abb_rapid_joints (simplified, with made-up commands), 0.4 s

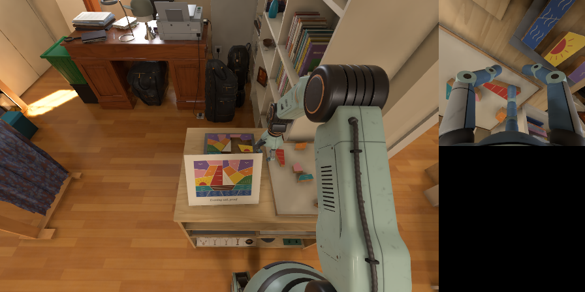R joints 3 50 89 1 37 -7, 543 -22 74, -2 1 -100, 100 5 -2, 42, tips 0 -29 147, 25 14 147, -25 14 147. Torso joints 314. Base. Camera 43 209 798, 60 -1 -80, -1 -100 0
MoveAbsJ [2.5,50.4,89.5,1.2,36.8,-6.6], v10, fine, tool0;
g_MoveTo 41.5;
Set_thumb [0.0,-28.6,146.9];
Set_index [25.3,14.4,146.7];
Set_middle [-24.8,14.1,146.5];
Set_torso [313.8];
Set_base [0.0,0.0,0.0];

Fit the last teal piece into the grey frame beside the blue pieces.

MoveAbsJ [13.8,47.1,98.0,2.6,31.1,-21.6], v300, fine, tool0;
g_MoveTo 41.9;
Set_thumb [0.0,-28.7,146.9];
Set_index [25.2,14.2,146.7];
Set_middle [-24.9,14.1,146.4];
Set_base [0.0,0.2,0.0];
